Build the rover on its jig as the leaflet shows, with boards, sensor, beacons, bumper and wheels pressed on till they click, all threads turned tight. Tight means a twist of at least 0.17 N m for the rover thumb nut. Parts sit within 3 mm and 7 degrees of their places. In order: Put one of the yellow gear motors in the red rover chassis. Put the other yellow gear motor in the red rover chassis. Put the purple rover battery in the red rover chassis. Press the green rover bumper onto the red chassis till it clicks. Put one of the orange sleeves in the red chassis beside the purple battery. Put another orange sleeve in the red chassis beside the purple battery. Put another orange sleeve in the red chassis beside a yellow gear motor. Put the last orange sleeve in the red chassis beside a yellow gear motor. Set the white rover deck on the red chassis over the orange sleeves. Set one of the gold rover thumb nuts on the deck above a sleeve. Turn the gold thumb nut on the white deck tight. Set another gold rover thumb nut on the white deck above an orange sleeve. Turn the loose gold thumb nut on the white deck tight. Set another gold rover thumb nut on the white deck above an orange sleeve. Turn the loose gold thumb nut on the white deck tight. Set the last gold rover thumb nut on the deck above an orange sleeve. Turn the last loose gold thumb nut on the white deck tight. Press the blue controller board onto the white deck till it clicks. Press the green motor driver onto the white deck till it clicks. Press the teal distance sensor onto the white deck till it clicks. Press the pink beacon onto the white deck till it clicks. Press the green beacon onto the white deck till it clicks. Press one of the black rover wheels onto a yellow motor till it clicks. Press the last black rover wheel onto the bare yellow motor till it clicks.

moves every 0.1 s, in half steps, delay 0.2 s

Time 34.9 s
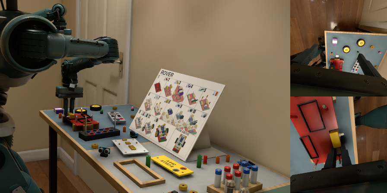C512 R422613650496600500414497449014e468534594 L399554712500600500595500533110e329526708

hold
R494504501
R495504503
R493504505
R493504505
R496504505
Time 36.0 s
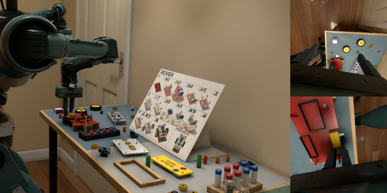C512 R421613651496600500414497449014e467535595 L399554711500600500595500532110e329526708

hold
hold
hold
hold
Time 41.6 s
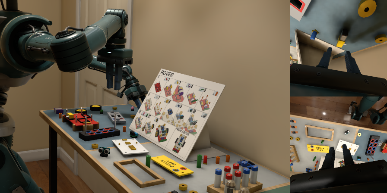C512 R482560536500600501426499567022e453527469 L510611667549579463561500579037e411548695

R534544435497520500500e455520482
R515552469
R508538491498502499500
R503516497
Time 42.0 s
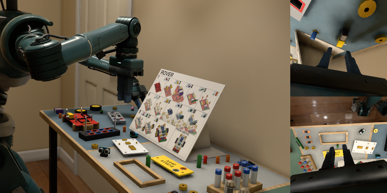C512 R489567522500600501436499577022e445530464 L510611667549579463561500579037e411548695

hold
hold
L504524501500506500500
L504546501502512501500
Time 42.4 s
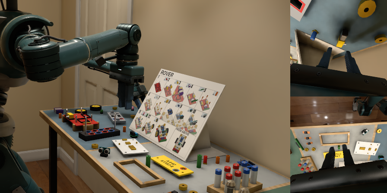C512 R489571521500600500437500577022e443531464 L510611667549579463561500579037e411548695

L504548498500510503500
L503534500500504500463
L500520500
hold
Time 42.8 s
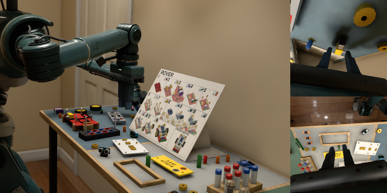C512 R489571521500600500437500577022e443531464 L511619667546579460566501576037e413552690

hold
hold
hold
hold
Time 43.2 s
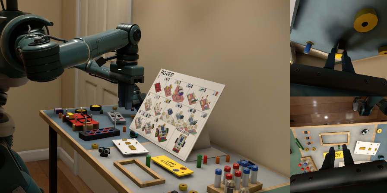C512 R489571521500600500437500577022e443531464 L511620667546579460566500576018e414554689

hold
L500468500
L496438499
L468426495500504500500
L433438487499510502500
L401462482499516502500
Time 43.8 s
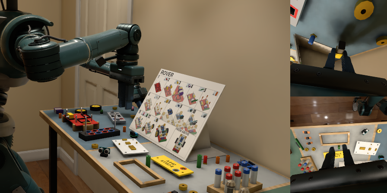C512 R489571521500600500437500577022e443531464 L510612667546579460566500575018e412550692

L381486476499518502500
L369500474500520500500
L368502473497520500500e405490542
L368502473497520500500e406486534
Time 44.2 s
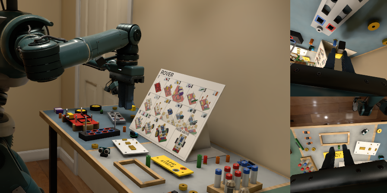C512 R489571521500600500437500577022e443531464 L484605662541579455575499567018e392544708

L369502474499520502500
L375502476499520502500
L384502478499518502500
L407502482500514500500
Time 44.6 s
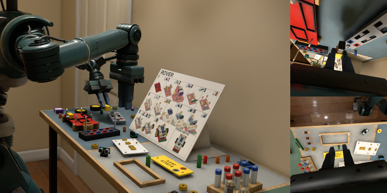C512 R489571521500600500437500577022e443531464 L460605658535579449582500557018e376541713

L432502486500512500500
L465502492
hold
hold
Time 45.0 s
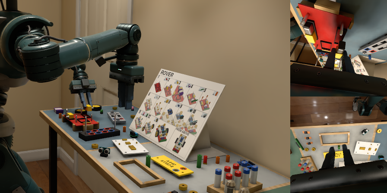C512 R489571521500600500437500577022e443531464 L442605654530579446587500549018e361540714

hold
L499516502497500513500
L499532502496502525500
L500530500498502522500
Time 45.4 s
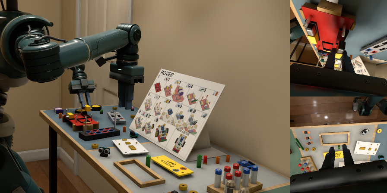C512 R489571521500600500437500577022e443531464 L442605654529579446587501549018e360540714

L500518500498500512500
L500508500
L502506501
L504504498
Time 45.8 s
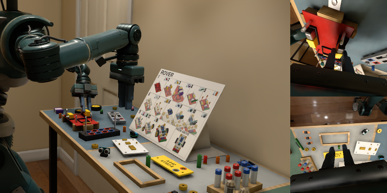C512 R489571521500600500437500577022e443531464 L441611654518581444587514548018e366542714

L504502498
L501502498502500491500
L500504500504500483500
L497508500504500480500
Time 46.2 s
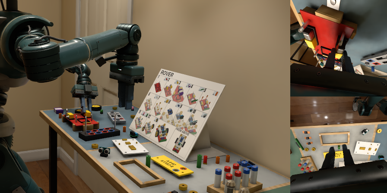C512 R489571521500600500437500577022e443531464 L442612654519581444587513548018e367543714

L496510499503500484500e484496500
L497508500502500491500
L497506500501500498500
hold
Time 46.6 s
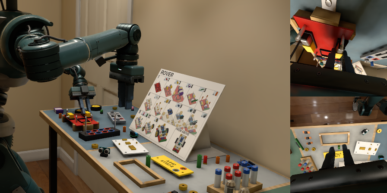C512 R489570521500600500437500577022e443531464 L442613654530579446588500548018e362542714

L497506500
L500500500500500500500
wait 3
L500500500500500500510
L500500500500500500508
hold
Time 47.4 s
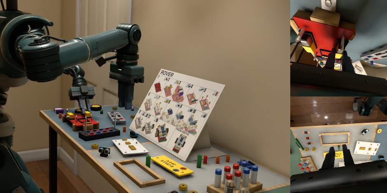C512 R489571521500600500437500577022e443531464 L442613654530578446587500548018e362542714

hold
hold
L500488500
L497474500502500501500
L497468500
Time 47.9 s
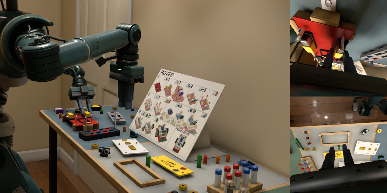C512 R489571521500600500437500577022e443531464 L442613654530578446587500548026e362542714

L497468500
L502478501
hold
hold
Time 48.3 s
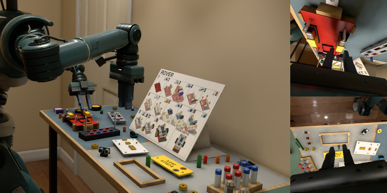C512 R489571521500600500437500577022e443531464 L441607654530579447587500548026e361540714

hold
L483490515505500504527
L465482534514502508500
L443486562526502513500
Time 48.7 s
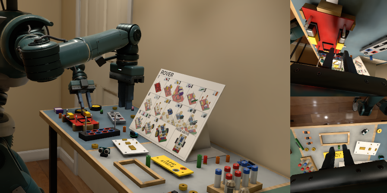C512 R489571521500600500437500577022e443531464 L441605654529579447588500548026e361539714

L423500582532502518500
L413506592535502520500
L409506594539504521500
L411504595539504521500
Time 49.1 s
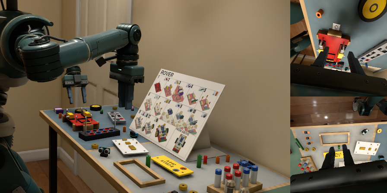C512 R489571521500600500437500577022e443531464 L428603669520591463588500547053e350534714

L412506593538502520500
L422522584535502518500
L435540568530502517500
L460550543517502511500
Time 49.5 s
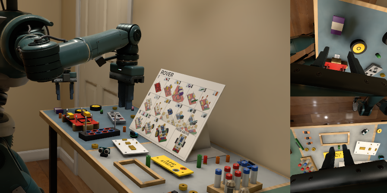C512 R489571521500600500437500577022e443531464 L409604688506599489589500546053e336531711

L483548517
L496530505
hold
L501500498503500500500
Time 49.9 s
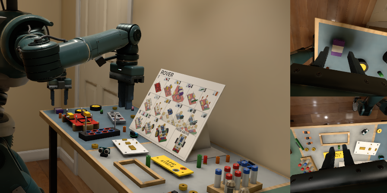C512 R489571521500600500437500577022e443531464 L401614696499600499589501545053e333531710

hold
hold
L498516499
L497530497498498499500
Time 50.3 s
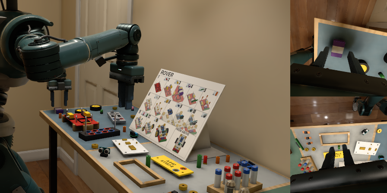C512 R489571521500600500437500577022e443531464 L402615696499600500589500545053e334532710

L498530499
L500522500500498500460
L498512499500500500460
L500504500500500500460
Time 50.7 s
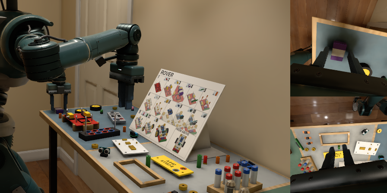C512 R489571521500600500437500577022e443531464 L401620696500600500589500546052e335532710

L500500500500500500462
hold
hold
hold
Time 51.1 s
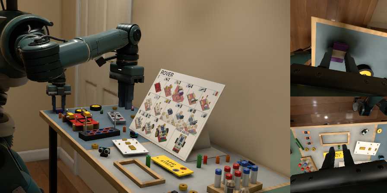C512 R489571521500600500437500577022e443531464 L401621695500600500589500546033e336533710

hold
L500470500
L501438498
L507412488
L517406473
L539436442e545500518
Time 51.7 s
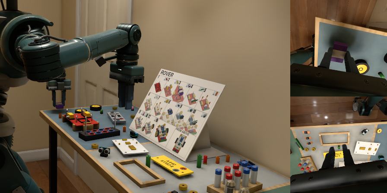C512 R489571521500600500437500577022e443531464 L401612695500600500589500546033e333531710

L560476410499498502500e596508531
L570496397e627512530
L570500394500498500500
L568500393
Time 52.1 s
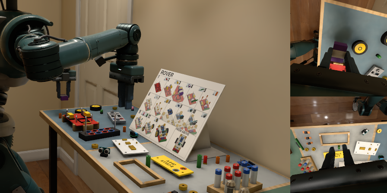C512 R489571521500600500437500577022e443531464 L413601678499600500589501547033e349532714

L568500393
L570500394498498499500e645516476
L568500396
L565502401
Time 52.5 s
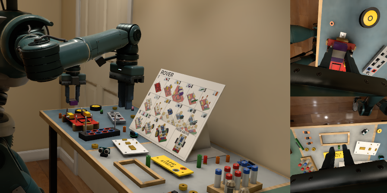C512 R489571521500600500437500577022e443531464 L426601658499600501588500547033e373535714

L557510410500498500500
L538526440
L518536471498500499500
L506526492
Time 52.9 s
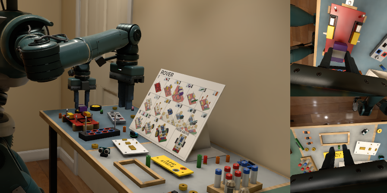C512 R489571521500600500437500577022e443531464 L439603638499600501587500548033e401539704

L501510498
hold
hold
L499508504502500510500
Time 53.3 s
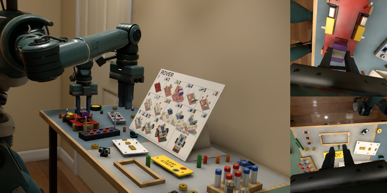C512 R489571521500600500437500577022e443531464 L441607636500600500588500548033e404542701

L499518507505502519500
L501518506505502517500
L500514503
L500510500500500503500
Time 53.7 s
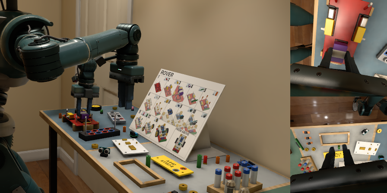C512 R489571521500600500437500577022e443531464 L441610637491600502588507548033e406543699

hold
L503502500
L506502499501500498500
L504504498501500493500
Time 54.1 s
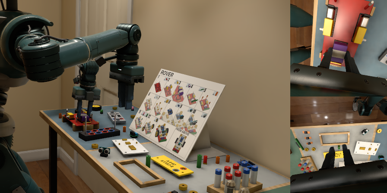C512 R489571521500600500437500577022e443531464 L441611637489599503587509548033e408544698

L501506498497500487500
L497508500497500487500
L496510502499500489500
hold
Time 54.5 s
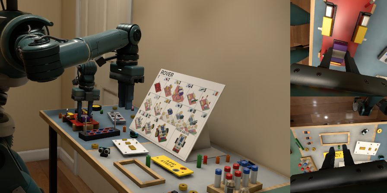C512 R489571521500600500437500577022e443531464 L441613637495600502588504548033e407545699

hold
hold
L500500500500500500500
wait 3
L500500500500500500510
L500500500500500500508
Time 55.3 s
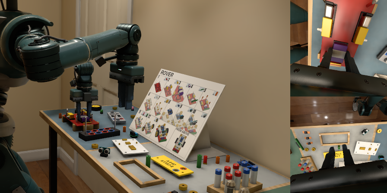C512 R489571521500600500437500577022e443531464 L441613637499600502588500548033e405545700

hold
hold
L500494500
L499482502
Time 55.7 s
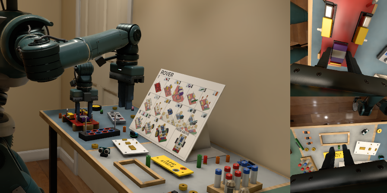C512 R489571521500600500437500577022e443531464 L441613637499600502588500548041e405545700

L499470502
L500468500
L500474500500500503500
L500486500
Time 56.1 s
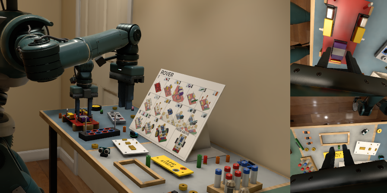C512 R489571521500600500437500577022e443531464 L441609637499600502588500548041e404544701

L500496500500500500500
hold
hold
L499472502
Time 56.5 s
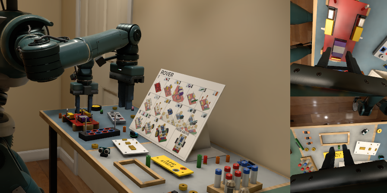C512 R489571521500600500437500577022e443531464 L441606637499600502588500548041e405542701

L496442505500498500500
L486418520500494500500
L471410539500488500500
L455422562500472500500
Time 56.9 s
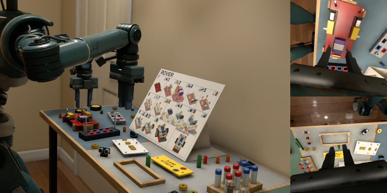C512 R489571521500600500437500577022e443531464 L440598638499600502587500549041e404539702

L440444580499456502500
L433462593499450502500
L429474597500452500500e359478535
L429478597500454500500
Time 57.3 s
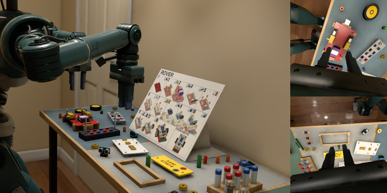C512 R489571521500600500437500577022e443531464 L430583652499600501573501568041e389530710

L431480596500454500500
L431480596500454500500
L429478597500454500500
L429478597500454500500
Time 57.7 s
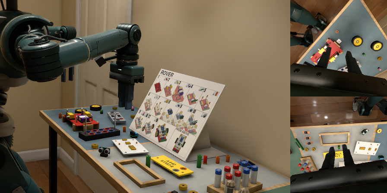C512 R489571521500600500437500577022e443531464 L415578673499600500545500589041e357527715

L431478596502454501500
L434480591502458501500
L441482583500462500500
L452486566500468500500
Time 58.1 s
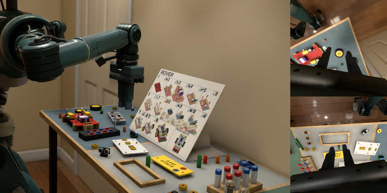C512 R489571521500600500437500577022e443531464 L399573693500600499513501599041e329527708

L465490546502478501500
L483494525502488501500e485506493
Le496506499
L500500500
